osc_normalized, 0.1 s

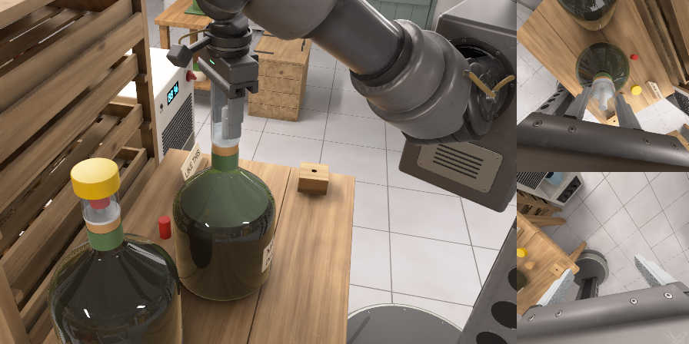R 512 -318 384, 0 0 -100, 0 -100 0, 110. L 364 353 330, 0 0 -100, 92 -39 0, 46. Base. Camera -75 864 715, 48 -66 -58, -79 -61 5

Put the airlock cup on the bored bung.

[0.000, 0.000, 0.000, 0.000, 0.000, 0.000, -1.00, 0.000, 0.000, 0.000, 0.000, 0.000, 0.000, -0.10, 0.000, 0.000, 0.000]
